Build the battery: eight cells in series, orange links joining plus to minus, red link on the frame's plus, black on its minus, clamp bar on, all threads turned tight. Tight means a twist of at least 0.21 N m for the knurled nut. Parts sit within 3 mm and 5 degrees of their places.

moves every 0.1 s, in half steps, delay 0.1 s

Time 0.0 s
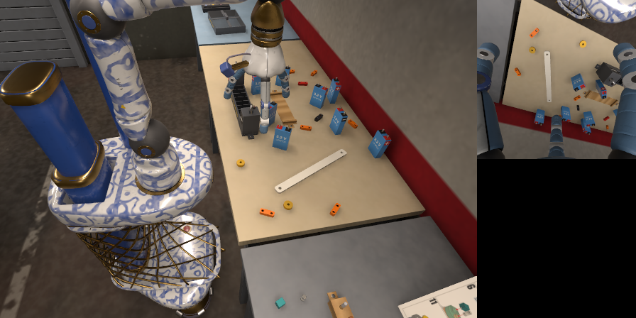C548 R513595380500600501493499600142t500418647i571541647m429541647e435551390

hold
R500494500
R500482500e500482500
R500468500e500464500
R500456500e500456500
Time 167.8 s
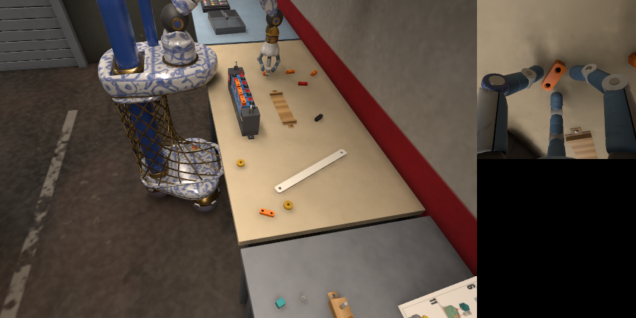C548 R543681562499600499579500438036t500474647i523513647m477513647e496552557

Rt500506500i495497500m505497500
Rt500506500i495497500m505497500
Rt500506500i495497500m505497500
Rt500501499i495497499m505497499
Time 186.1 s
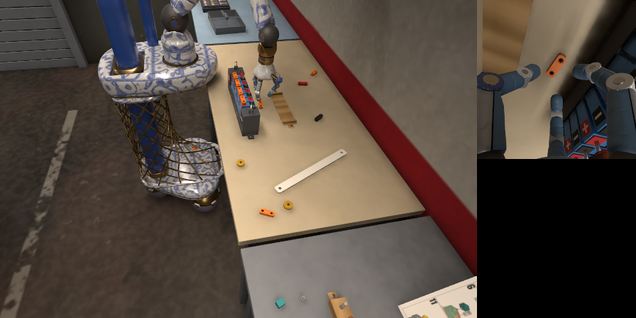C548 R529670497500600500400500497045t500469646i526515646m474515646e494548539

R498500501499502502500t500499501i501501501m499501501
Rt500501500i499499500m501499500
Rt500504499i495497498m505497498
R501502498t500501500i499499500m501499500
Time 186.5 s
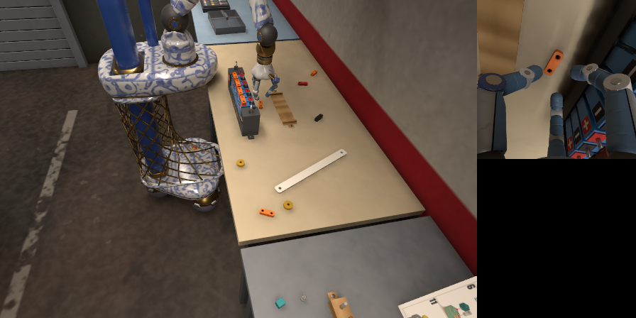C548 R528670497500600499400500501040t500471646i524514646m476514646e494548540

R501508498i501501501m498501501
R500516500
R500530500i502501501m498501501
R500542500502500499500
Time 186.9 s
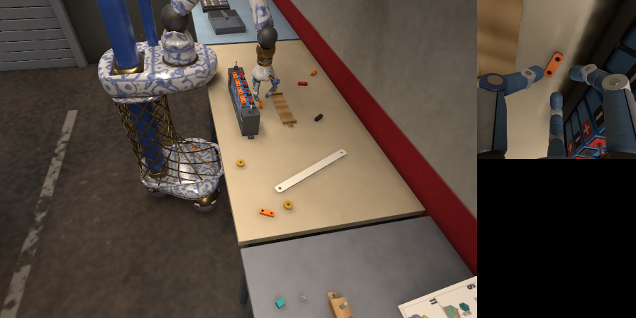C548 R528672497500600499400500501038t500473646i523514646m476513646e495549540

R502540501
R500532500t500502500i497498500m502499500
R500522500t500504500i495497500m505498500
R500514500
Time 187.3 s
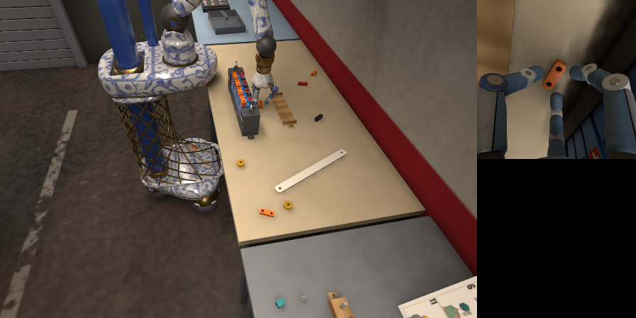C548 R529680497500600500400500501038t500473646i523514647m476514647e500553536

R500508500t500504501i495497500m504497500
Rt500504501i495497500m504497500
Rt500505500m504497500
Rt500506500i495497500m505498500
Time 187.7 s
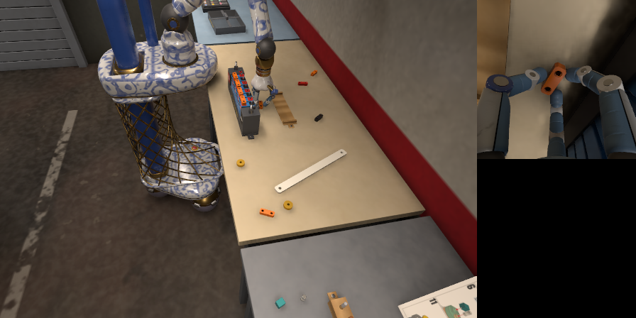C548 R529682497500600500400500501027t500478647i518510647m481511647e501554536

Rt500501500i495497500m505497500
Ri500500499m505497500
Rt500500499m505496499
Rm506496499
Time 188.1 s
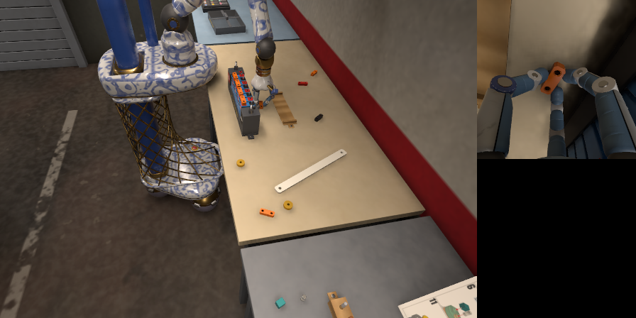C548 R529682497500600500400500501020t500479648i515509647m485509647e501554536

R500500500
R500488500t500504498i498498499m503498498
R500472500t500508497i494496497m505496496
R500446500498498499500t500511496i490494495m509493494
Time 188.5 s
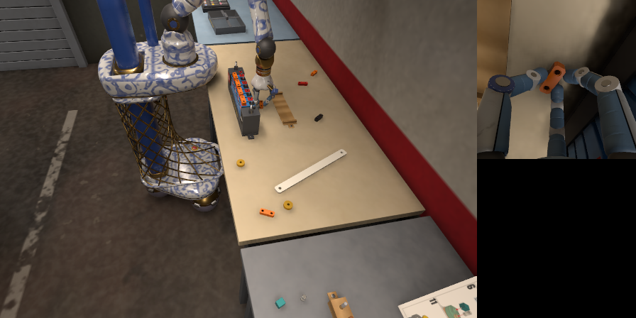C548 R529681497500600500400500501019t500479647i515509646m489508647e500553536

R500422500498494499500m509492494
R497416503500478500500t500510496i495495497m507491495
R494418505500460500500i498495499
R492428506500436500500m505491496
